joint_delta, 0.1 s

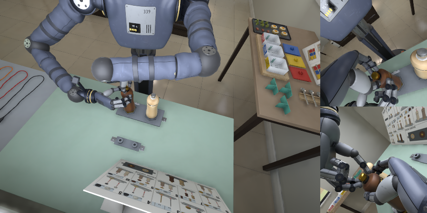R joints 17 55 -53 110 154 -38 -22, 348 -57 150, -50 86 0, 86 50 1, 47, tips 15 14 124, 24 75 126, 7 75 125, -10 43 56, -22 41 51. L joints 88 2 -93 88 124 -97 -103, 344 -56 184, 0 0 -100, 98 -18 0, 22, tips 14 -27 124, 24 -64 125, 5 -64 125, -10 -42 56, -22 -41 51. Torso joints 767. Base. Camera 788 42 711, -55 8 -83, 1 100 9

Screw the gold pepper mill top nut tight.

R501503501504501501503485t503533492i498483497m499483494r500500500l501499501 L497586509572502652719502t500500500i500498500m501498500r500503505l501502506 T498 B500500500
